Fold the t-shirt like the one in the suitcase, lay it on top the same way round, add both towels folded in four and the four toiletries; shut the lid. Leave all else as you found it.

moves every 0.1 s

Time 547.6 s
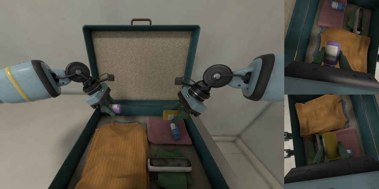C536 R532579315450587500499500600039e619519267 L469579327548588501500501400041e387536274 E500534

B504486500
B503487500
B502489500
B502491500
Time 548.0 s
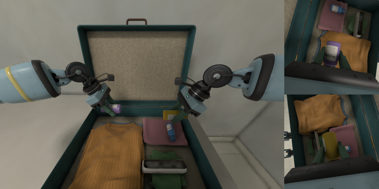C536 R532579315450587500499500600039e620519267 L469579327548588501500501400041e387535274 E500534

B502493500
B501494500
B501496500
hold
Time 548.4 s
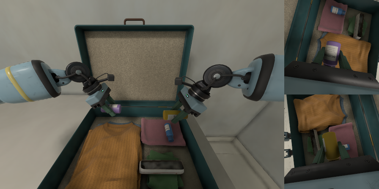C536 R532579315450587500499500600039e619519267 L469579327548588501500501400041e387535274 E500534

hold
hold
hold
hold
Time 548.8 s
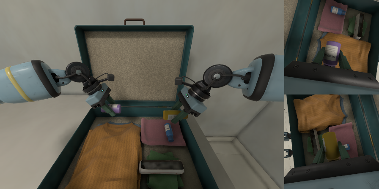C536 R532579315450587500499500600039e619519267 L469579327548588501500501400041e387536274 E500534

R498505501
R495511502
R492518503
R490522503
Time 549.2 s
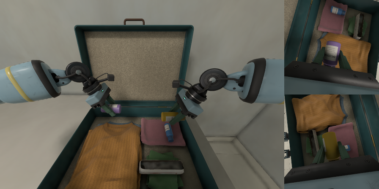C536 R530584316450587499499500600039e617521269 L469579327548588501500501400041e387535274 E500534

R490524504
R489524504
R489524504
R489524504
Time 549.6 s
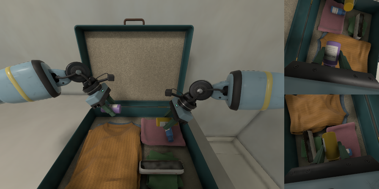C536 R526593317450587499499500600039e613525274 L469579327548588501500501400041e387535274 E500534

R490524504
R490524504
R489524504
R489524504
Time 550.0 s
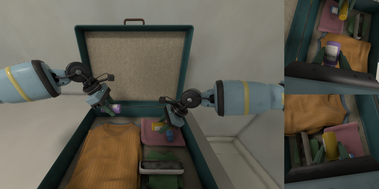C536 R521605319450587499499500600039e608529279 L469579327548588501500501400041e387535274 E500534

R489524504
R490523504
R492519503
R494513502
